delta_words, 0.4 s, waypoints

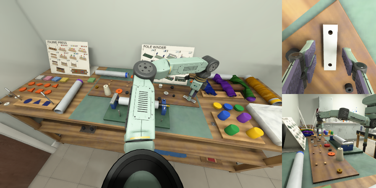R 353 483 460, 0 100 0, -69 0 -73, 44. Base. Head 2 45. Camera 530, 0 71 71, 100 0 0

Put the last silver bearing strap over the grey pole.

R left 1 down 13 near 1 tipaway 0 B500500500
